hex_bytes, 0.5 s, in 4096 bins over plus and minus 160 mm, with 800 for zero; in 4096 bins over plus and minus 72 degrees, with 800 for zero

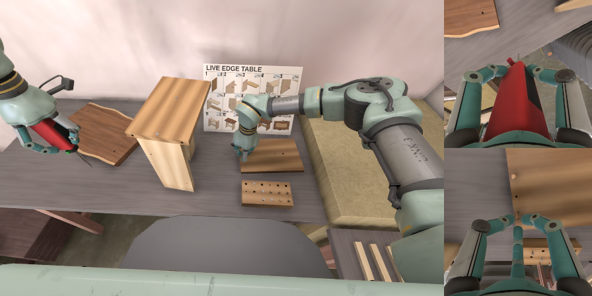R 87 598 418, 0 100 0, 84 0 -54, 14, tips 0 -15 147, 13 8 147, -13 7 147. L -410 365 303, 1 100 0, 100 -1 -5, 39, tips 0 25 145, 21 -17 146, -30 -11 146. Base. Head 2 53. Camera 1525, 0 80 60, 100 0 0

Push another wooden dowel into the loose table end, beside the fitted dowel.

8067FB817800800800FFF80088480179B7C080385B7CA803800800800800800800D3D800800800800800800800800800800800800800800
